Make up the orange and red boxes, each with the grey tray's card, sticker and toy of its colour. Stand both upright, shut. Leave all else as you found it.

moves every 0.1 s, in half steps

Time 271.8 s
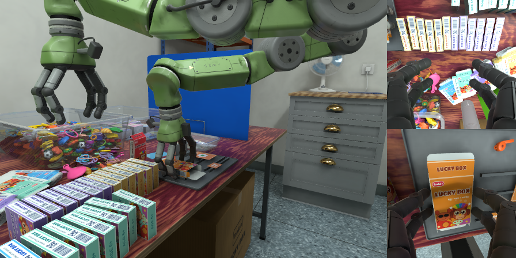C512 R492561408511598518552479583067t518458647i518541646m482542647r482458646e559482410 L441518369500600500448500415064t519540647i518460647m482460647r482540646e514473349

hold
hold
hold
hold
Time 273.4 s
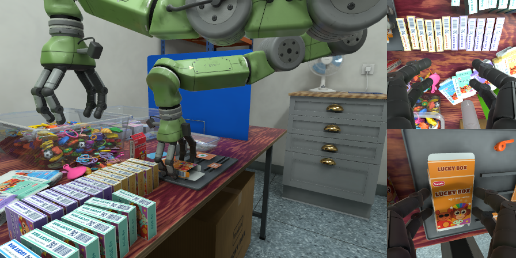C512 R492561408511598518552479583068t518458647i518542646m482542647r482458646e559482410 L441518369500600500448500415064t519540647i518460647m482460647r482540646e514473349

R504498504494500504500
R506498506488500508500
R508500506482500512500
R506500504482500512500
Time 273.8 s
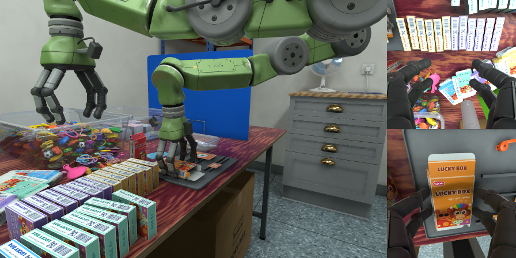C512 R492561409506599510552488584068t518458647i518542646m482542647r482458646e564485413 L441518369500600501448500415064t519540647i518460647m482460647r482540646e514473349

R504500504484500510500
R502500502488498508500
R502500500492500506500
hold
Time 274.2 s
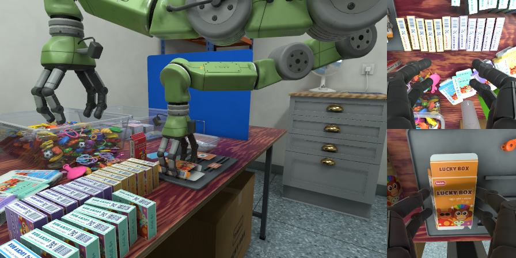C512 R492561409500600501552499585068t518458647i518542646m482542647r482458646e568488416 L441518369500600500448500415064t519540647i518460647m482460647r482540646e514473349

R504498500500500500500
hold
hold
hold
R500498502
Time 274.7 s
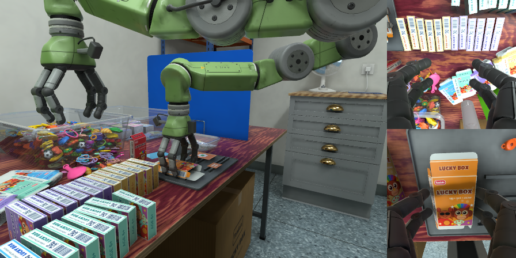C512 R492561409500600501552499585068t518458647i518542646m482542647r482458646e569488416 L441518369500600500448500415064t519540647i518460647m482460647r482540646e514473349

R498498506
R496500508500498500500
R494500508
R496498506
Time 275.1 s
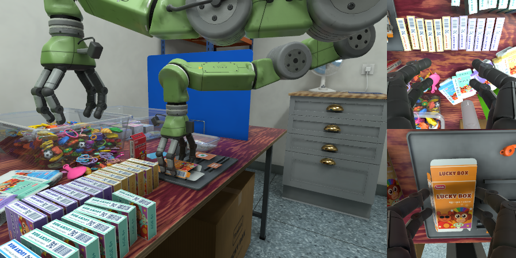C512 R491561410501600501552499586068t518458647i518542646m482542647r482458646e567487416 L441518369500600500448500415064t519540647i518460647m482460647r482540646e514473349

hold
hold
R502498500
Rt500503500i500497500m500497500r500503500
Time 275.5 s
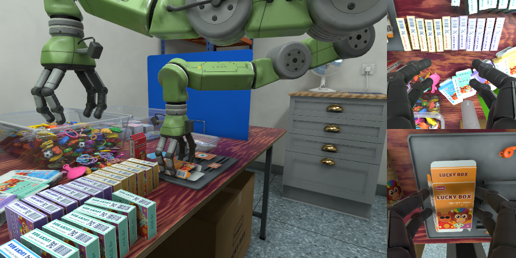C512 R491561410501600501552499586068t518458647i518542646m482542647r482458646e567487416 L441518369500600500448500415064t519540647i518460647m482460647r482540646e514473349

Rt500505500i500495500m500495500r500505500
Rt500505500m500495500
Rt500505500i500495500m500495500r500505500
Rt500501500i500498500m500498500r500502500
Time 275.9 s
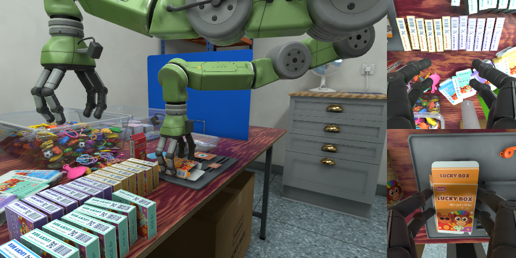C512 R491561410501600501552499586058t518463647i518537646m482537647r482463646e567487416 L441518369500600500448500415064t519540647i518460647m482460647r482540646e514473349

Rt500503500i500495500m500495500r500505500
hold
Rt500504499i500494499m500494499r500506499
Rt500505499i500495499m500495499r500505499
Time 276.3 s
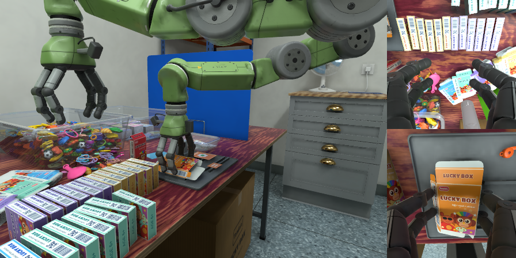C512 R491561410501600501552499586051t518466646i518533646m482533646r482467646e567487416 L441518369500600500448500415064t519540647i518460647m482460647r482540646e514473349

Ri500495499m500495499r500505499
Ri500497500m500498500r500504500
Rt500501500i500499500r500502500
Ri500501500m500501500r500501500
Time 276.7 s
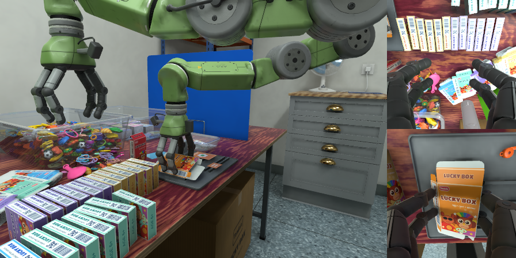C512 R491561410500600501552499586047t518468646i518531646m482531646r482468646e567487416 L441518369500600500448500415064t519540647i518460647m482460647r482540646e514473349

hold
hold
Rr500500501
Rt500499500
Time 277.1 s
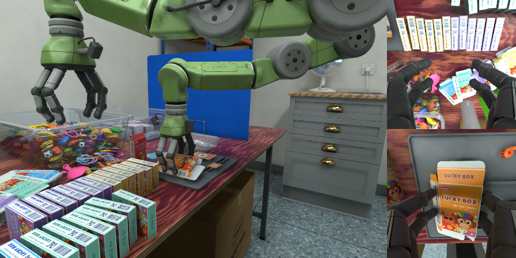C512 R491561410501600501552499586048t518468646i518532646m482532646r482467646e567487416 L441518369500600500448500415064t519540647i518460647m482460647r482540646e514473349

Rm500501500
Ri500501501
Ri500502501m500502501r500499500
hold
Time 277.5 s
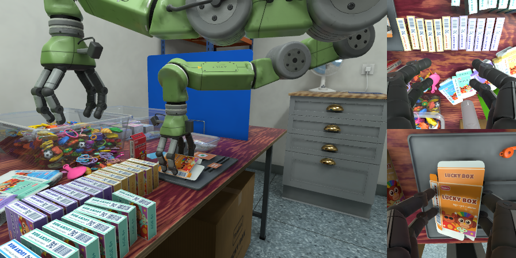C512 R491561410501600501552499586051t518467646i518533647m482533646r482467647e567487416 L441518369500600500448500415064t519540647i518460647m482460647r482540646e514473349

Rt500499500
hold
hold
Rt500498501i500502500m500502500r500498500
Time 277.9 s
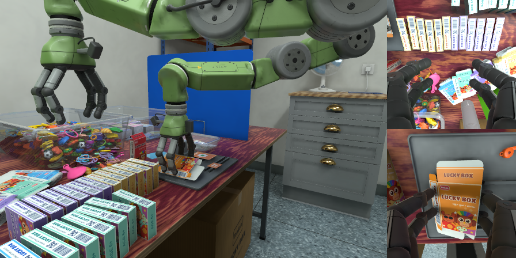C512 R491561410501600501552499586052t518466646i518534647m482534647r482466647e567487416 L441518369500600500448500415064t519540647i518460647m482460647r482540646e514473349

Rt500492501i500508500m500507500r500492500
Rt500487500i500513500m500513500r500487500
Rt500484500i500517500m500517500r500483500
Rt500487500i500514500m500514500r500486500
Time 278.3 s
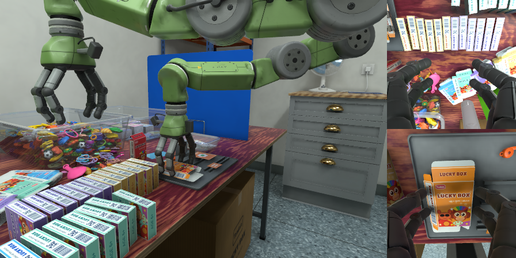C512 R491561410501600501552499586081t518451647i518548647m482548647r482452647e567487416 L441518369500600500448500415064t519540647i518460647m482460647r482540646e514473349

Rt500492500
Rr500496499
hold
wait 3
R504500502
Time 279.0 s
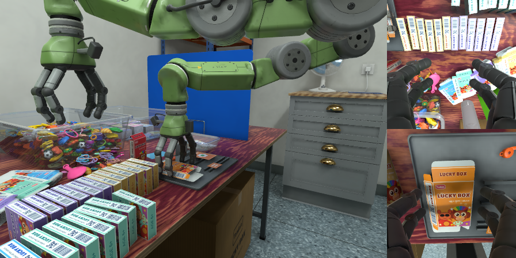C512 R491561410501600501552499586092t518446647i518554647m482554647r482446646e567487416 L441518369500600500448500415064t519540647i518460647m482460647r482540646e514473349

hold
R504500504
hold
hold
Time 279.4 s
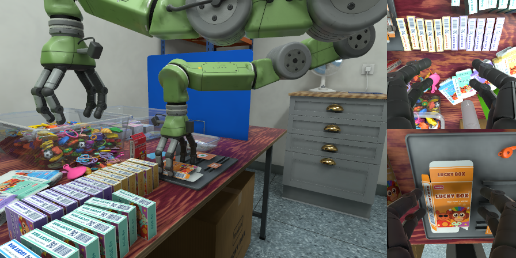C512 R491561411501600501552499586092t518446647i518554647m482554647r482446646e567487416 L441518369500600500448500415064t519540647i518460647m482460647r482540646e514473349

hold
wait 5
R500500498504500496500t500503500i500497500m500497500r500503501
R498500496510500494500t500509500i500491500m500491500r500510501
R498500496510500494500t500503500i500499500m500499500r500503500
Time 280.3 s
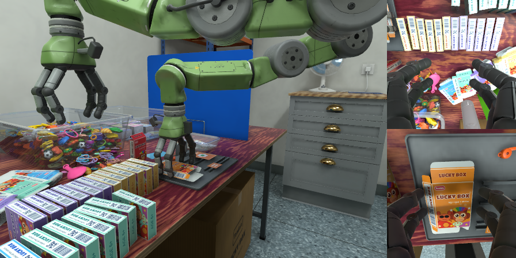C512 R490562410503600505552494585082t518451647i518549647m482549647r482451647e565486415 L441518369500600500448500415064t519540647i518460647m482460647r482540646e514473349

R502500500508498496500t500505500i500493500m500493500r500507500
Rt500510499i500485499m500485499r500515499
R506498504502500500500t500498500i500501500m500501500r500498500
Ri500506500m500506500r500494500
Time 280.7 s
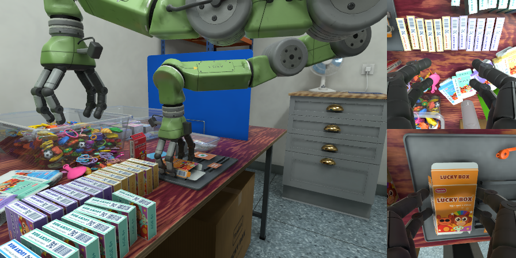C512 R491561411505600508551491585072t518455647i518543647m482543647r482457647e563485414 L441518369500600500448500415064t519540647i518460647m482460647r482540646e514473349

Rm500510500r500489500
Rr500495500
hold
hold
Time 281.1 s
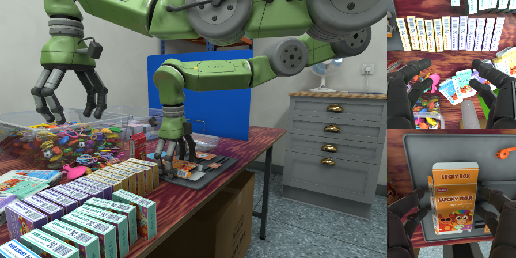C512 R491562411505600508551491585085t518450647i518550647m482550647r482449647e564485414 L441518369500600500448500415064t519540647i518460647m482460647r482540646e514473349

hold
hold
hold
hold
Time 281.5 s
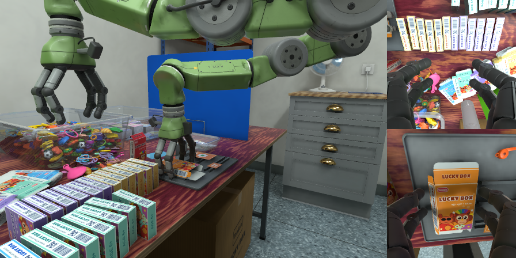C512 R491562411505600508551491585085t518450647i518550647m482550647r482449647e564485414 L441518369500600500448500415064t519540647i518460647m482460647r482540646e514473349

hold
hold
hold
hold
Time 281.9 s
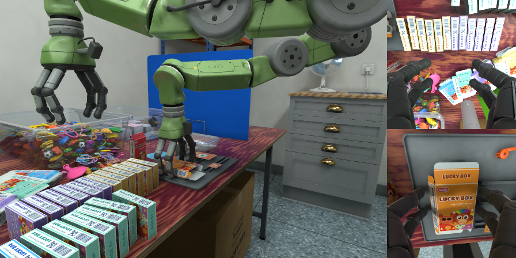C512 R491562411505600508551491585085t518450647i518550647m482550647r482449647e564485414 L441518369500600500448500415064t519540647i518460647m482460647r482540646e514473349

R504496500504502498500t500502500i500499500m500499500
R504494500508502494500t500506500i500493500m500493500r500506500
R502496500508502494500i500489500m500490500r500511500
R502498500506500496500i500500499m500500499r500505500
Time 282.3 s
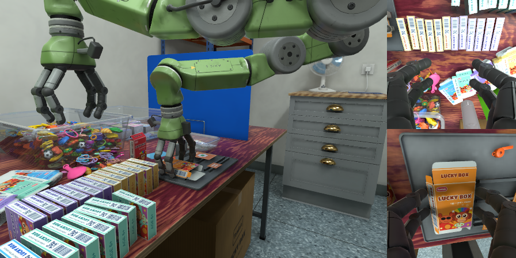C512 R491561411508599513552485584073t518455647i518543647m482544647r482456647e561484413 L441518369500600500448500415064t519540647i518460647m482460647r482540646e514473349

R502496500504500498500t500502500i500496500m500496500r500504500
R502498498504500498500t500504500i500495500m500494500r500504500
R502498498504500498500m500493500
R500496498504500498500t500500499i500497500m500497500
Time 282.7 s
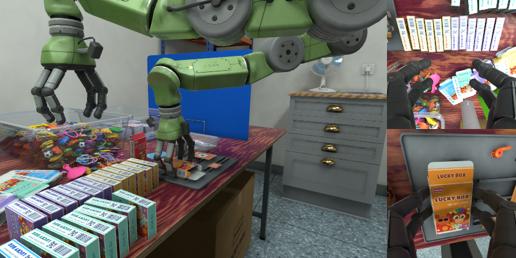C512 R491561411510598516551482584065t518458647i518539647m482539647r482458647e560483412 L441518369500600500448500415064t519540647i518460647m482460647r482540646e514473349

R502498498504500498500t500500499i500499500m500499500r500501500
R502498498504500498500t500504499i500494499m500494499r500506499
R502498498t500505500i500493499m500493499r500507499
Rt500506500i500493499m500493499r500508499
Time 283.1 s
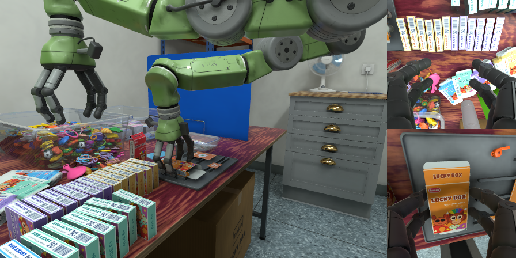C512 R491561410511598518551479583058t518461646i518535646m482535646r482461646e558482411 L441518369500600500448500415064t519540647i518460647m482460647r482540646e514473349

Rt500505500i500495500m500495500
Rt500503500i500498500m500497500r500505500
Rt500502500i500499500m500498500r500503500
Rt500501500m500499500
Ri500499500r500502500
Ri500500501m500500501
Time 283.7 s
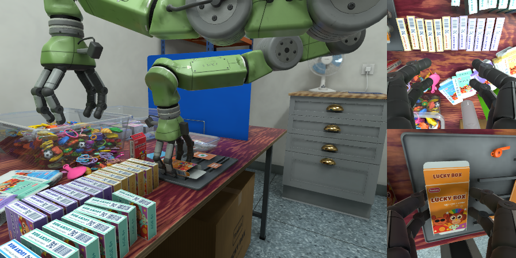C512 R491561410511598518551479583057t518461646i518535646m482535646r482462647e558482411 L441518369500600500448500415064t519540647i518460647m482460647r482540646e514473349

Rt500501500i500500501m500500501r500501500
Rt500501500i500499500m500499500
Rt500499500i500500499m500500499r500499500
Rt500498500i500501499m500501499
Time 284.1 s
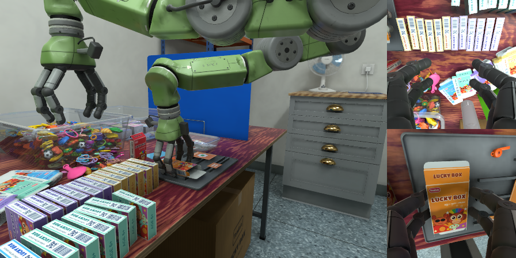C512 R491561410511598518551479583058t518461646i518535647m482535647r482461647e558482411 L441518369500600500448500415064t519540647i518460647m482460647r482540646e514473349

Rt500497500i500502500m500502500r500498500
Rt500497500i500503500m500503500r500497500
Rt500496500i500504500m500504500r500495500
Rt500498500r500495500
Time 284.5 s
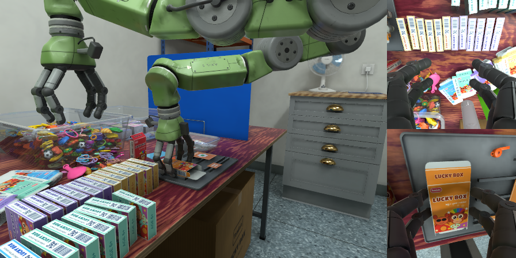C512 R491561410511598518551479583064t518458646i518538646m482538646r482458646e558482411 L441518369500600500448500415064t519540647i518460647m482460647r482540646e514473349

R502498500502500500500i500504500m500504500r500497500
Ri500504500m500504500r500500501
R502498500498500500500r500501500
R502498502490500498500
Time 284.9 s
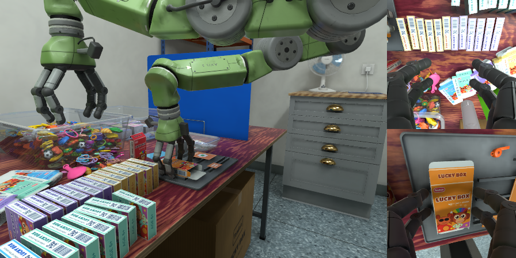C512 R491561410511598518551479583069t518457646i518542646m482542646r482456647e558482411 L441518369500600500448500415064t519540647i518460647m482460647r482540646e514473349

R502498506480500496500
R502498506476502493500
R502500506476502493500
R502500506476502493500
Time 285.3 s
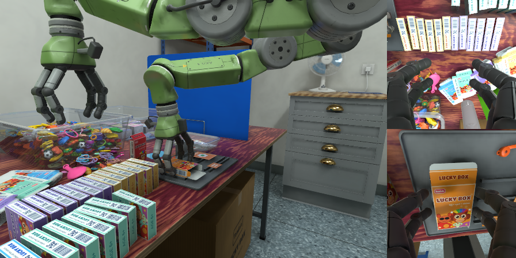C512 R491561411516599503551489585070t518457646i518542646m482543646r482457647e556481415 L441518369500600500448500415064t519540647i518460647m482460647r482540646e514473349

R502500506476502493500
R504498504482502496500
R504498502488502498500
hold
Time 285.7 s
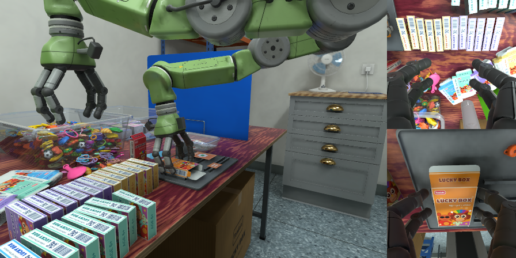C512 R491561411519598490552499585070t518457646i518542646m482543646r482457647e554479419 L441518369500600500448500415064t519540647i518460647m482460647r482540646e514473349

hold
hold
R500498500t500505500i500495500m500495500r500505500
hold
